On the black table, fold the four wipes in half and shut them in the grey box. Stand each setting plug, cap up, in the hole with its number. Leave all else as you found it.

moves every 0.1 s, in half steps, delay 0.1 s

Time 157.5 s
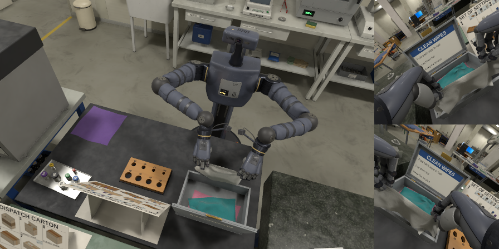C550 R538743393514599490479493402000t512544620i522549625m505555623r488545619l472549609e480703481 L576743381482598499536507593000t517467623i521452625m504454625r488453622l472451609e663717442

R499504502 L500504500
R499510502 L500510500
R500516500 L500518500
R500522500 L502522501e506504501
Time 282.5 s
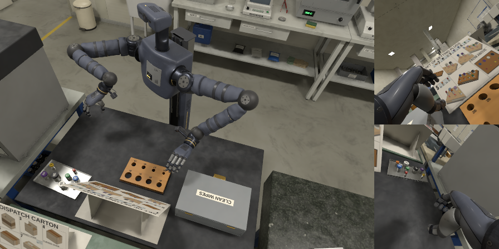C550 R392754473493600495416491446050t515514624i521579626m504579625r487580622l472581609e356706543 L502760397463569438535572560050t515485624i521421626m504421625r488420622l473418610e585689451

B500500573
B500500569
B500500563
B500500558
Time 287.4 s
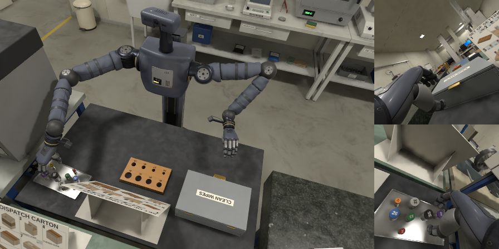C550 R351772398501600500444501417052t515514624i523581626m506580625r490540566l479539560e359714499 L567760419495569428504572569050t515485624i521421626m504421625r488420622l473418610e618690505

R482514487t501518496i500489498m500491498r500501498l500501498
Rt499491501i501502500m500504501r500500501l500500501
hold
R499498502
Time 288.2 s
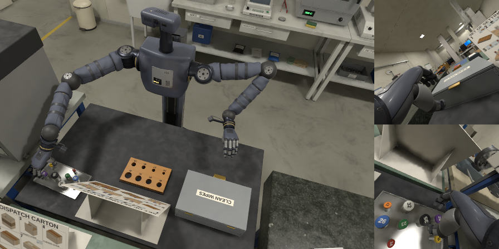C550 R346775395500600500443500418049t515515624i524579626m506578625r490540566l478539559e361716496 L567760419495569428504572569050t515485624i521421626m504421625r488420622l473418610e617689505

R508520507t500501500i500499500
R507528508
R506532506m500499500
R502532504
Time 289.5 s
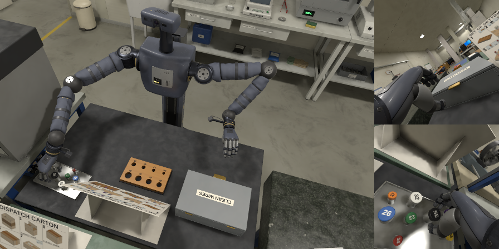C550 R348788397500600500443500418046t515516624i524576626m506577625r490540566l478539559e362721496 L567760419495569428504572569050t515485624i521421626m504421625r488420622l473418610e617689505

Rt500505500i500494500m500495500
Rt500504500i500494500m500495500
Rt500504500i500494500m500495500
Rt500504500i500493500m500495500
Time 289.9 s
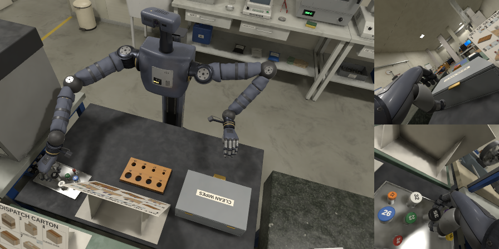C550 R348788397500600500443500418033t515522624i524569626m506570625r490540566l478539559e362721496 L567760419495569428504572569050t515485624i521421626m504421625r488420622l473418610e617689505

Rt500499500i500499499m500495500
Rm500495500
Rt501500500m500495500
Rt501507499i499496499m500499499
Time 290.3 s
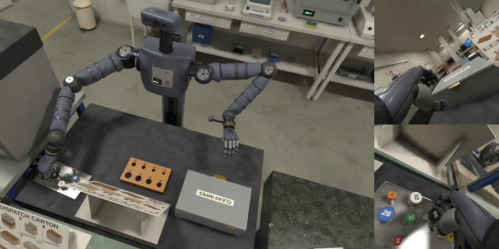C550 R348787397500600500443500418031t515521625i524568625m506565625r490540566l478539559e362721496 L567760419495569428504572569050t515485624i521421626m504421625r488420622l473418610e617689505

Rt501514497i499493499m500497498r500500498l501501498
Rt501516497i499492499m500496498r500500497
Rt501517496i499491498m500494498l501501497
Rr500500497
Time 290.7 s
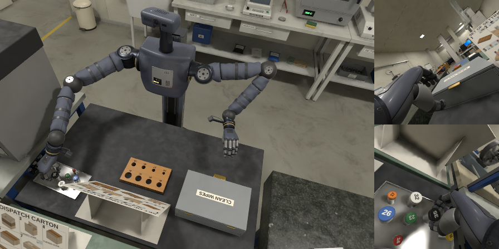C550 R348788397500600500443500418028t514523624i524567626m506565625r491540564l479540558e362721496 L567760419495569428504572569050t515485624i521421626m504421625r488420622l473418610e617689505

Rr499500497l500500498
Rl500500498
Rr500500497l500500498
R500492500
R500478500r500501497l500501498
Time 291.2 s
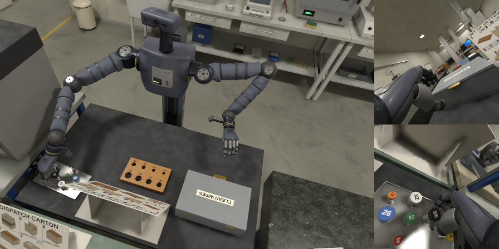C550 R348788397500600500443500418027t514523624i524567625m506564625r490540560l479540555e362721496 L567760419495569428504572569050t515485624i521421626m504421625r488420622l473418610e617689505

R500464500i498491497l500501498
R502454501t503519495i498489497m500493497l500501498
R507444504t503521495i498488497m500492497r500501498l500501498
R518436508500498500500t503522494
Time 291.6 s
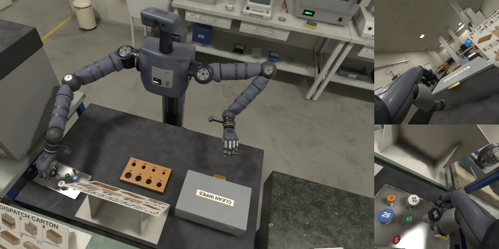C550 R348781397500600500443500418027t514524624i524567625m506564625r490541557l478541552e361718497 L567760419495569428504572569050t515485624i521421626m504421625r488420622l473418610e617689505

R530446513500496500500r500501499
R541466517t503521494i498487496m500491496r499502500 L500500500
R552484519500496500500
R557492517500496500500
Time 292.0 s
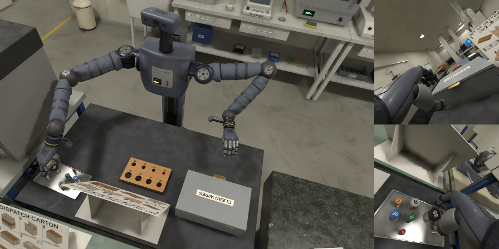C550 R354771400500600500444500417027t514524624i524567626m506564625r490542556l478542551e358714500 L567760419495569428504572569050t515485624i521421626m504421625r488420622l473418610e617689505

R563496518501496498500e496492507
R571496518501496498500e498494503
R575498518500496500500e501498498
R576498517e504500493
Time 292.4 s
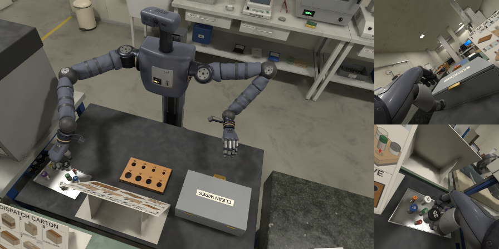C550 R368770404500600500447500415027t515524624i524567626m507564625r489543556l478542551e357712502 L567760419495569428504572569050t515485624i521421626m504421625r488420622l473418610e618689505

R577496515500496500500e507498488
R579498511e510498483
R578498506503496499500
R575498502
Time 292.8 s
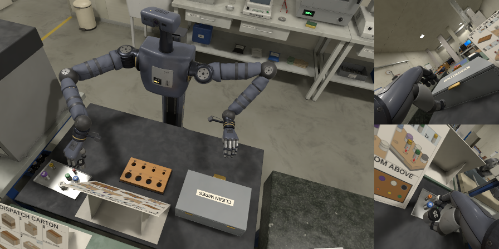C550 R384770407500600499449499414027t515524624i524567626m507564625r489543556l478542551e359712500 L567760419495569428504572569050t515485624i521421626m504421625r488420622l473418610e618689505

R574498499500498500500
R573498498500496500500
R572500496
R574500492500496500500
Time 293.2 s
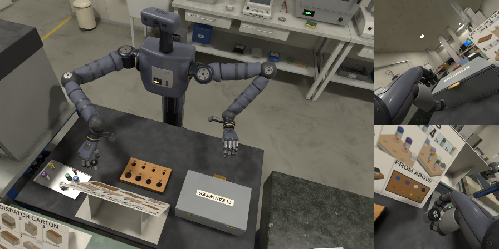C550 R401770407500600500451500413027t515524624i524567626m507564625r489543556l478542551e363713493 L567760419495569428504572569050t515485624i521421626m504421625r488420622l473418610e618690505

R577502492
R574504492500496500500
R572506491
R571506490498498499500t502521494m499492497
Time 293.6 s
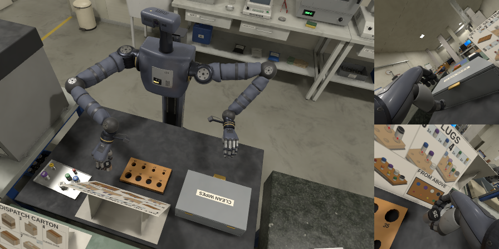C550 R417771405500600500453500411027t515524624i524567626m507564625r489543556l478542551e371714484 L567760419495569428504572569050t515485624i521421626m504421625r488420622l473418610e617690505

R565506492499498497500
R558508492500498500500
R549512492500498500500
R541518494
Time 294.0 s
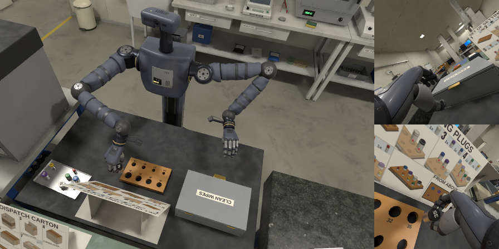C550 R432773403500600500455500411026t514524624i524567626m506564625r489543556l478542551e380716477 L567760419495569428504572569050t515485624i521421626m504421625r488420622l473418610e617690505

R529522494
R521524496
R513516498
hold
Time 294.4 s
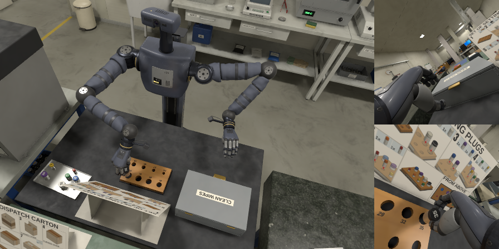C550 R439778401500600500455500411026t514524624i524567626m506564625r489543556l478542551e386719473 L567760419495569428504572569050t515485624i521421626m504421625r488420622l473418610e617690505

hold
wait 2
R500498500
hold
hold
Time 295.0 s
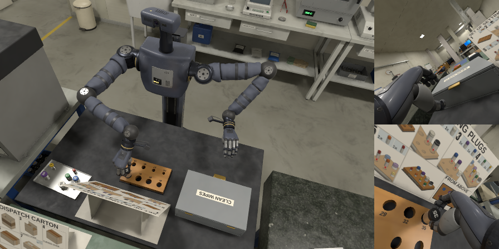C550 R440779401500600500455500411026t514524624i524567626m506564625r489543556l478542551e387719473 L567760419495569428504572569050t515485624i521421626m504421625r488420622l473418610e617690505

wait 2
R499500502
R499502502
R499504502
R499506502
R499506502
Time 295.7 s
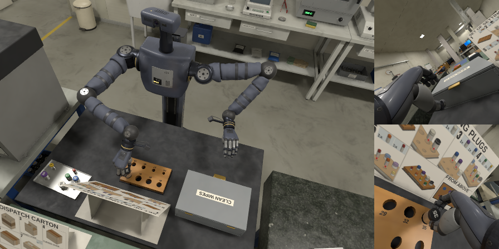C550 R439780401500600500455500411026t514524624i524567626m506564625r489543556l478542551e387720473 L567760419495569428504572569050t515485624i521421626m504421625r488420622l473418610e617690505

R500506500
R500506500
R500506500
R499504502
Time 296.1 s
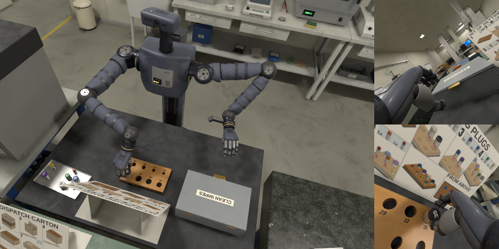C550 R439782401500600500455500411026t514524624i524567626m506564625r489543556l478542551e387721473 L567760419495569428504572569050t515485624i521421626m504421625r488420622l473418610e617690505

R499504502
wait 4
Ri498486496m500493498
hold
hold
R502500501
R502498501
R502496501
hold
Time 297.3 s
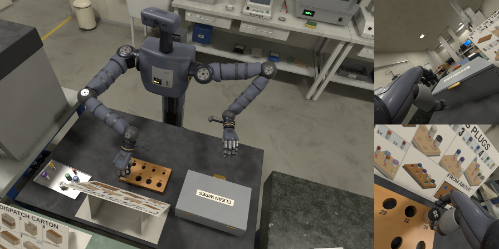C550 R439782401500600500455500411026t514524624i524567626m506564625r489543556l478542551e387721473 L567760419495569428504572569050t515485624i521421626m504421625r488420622l473418610e617690505

R502500501
R502504501
R502506501
R502508501
hold
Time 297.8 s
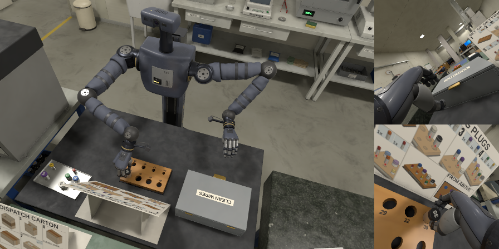C550 R440782401500600499455500411026t514524624i524567626m506564625r489543556l478542551e387721473 L567760419495569428504572569050t515485624i521421626m504421625r488420622l473418610e617689505

L500500500
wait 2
R499508502t504530490i497481493m500488495
Rt505536486i497478492m500485494
R499510502t505538485i497476491m499483493
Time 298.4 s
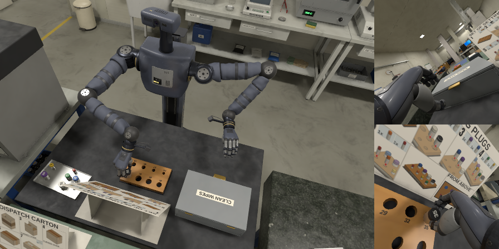C550 R440782401500600499455500411026t514524624i524567626m506564625r489543556l478542551e387721473 L567760420495569428504572569050t515485624i521421626m504421625r488420622l473418610e617689505

R499510502
R499510502
R499510502
Rt505538484m501486494
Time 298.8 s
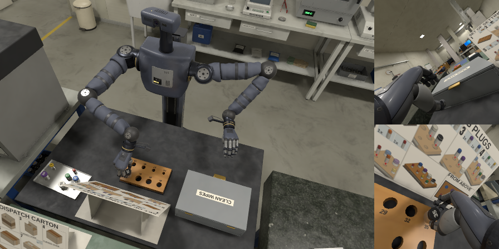C550 R440783402500600500455500411024t514525624i527566625m504562625r489543556l478542551e387721473 L567760420495569428504572569050t515485624i521421626m504421625r488420622l473418610e617689505

hold
R500508500
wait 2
R500512500t505535486i493477491m500487494
R500514500t505533488i493478492m500488495
R500518500t505531489m500489495
R497520501i495479492
R497520501t506530490m501489496
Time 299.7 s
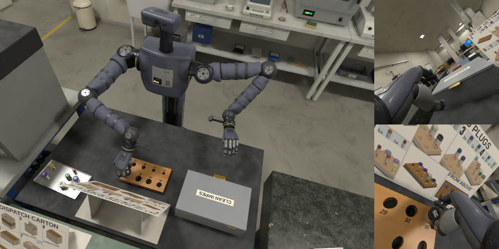C550 R440783402500600499455499411024t513525624i525566625m505563625r489543556l478542551e387722473 L567760420495569428504572569050t515485624i521421626m504421625r488420622l473418610e617689505

Rt506529490m501490496
Rt506529491
Rt506529491i497480493
hold
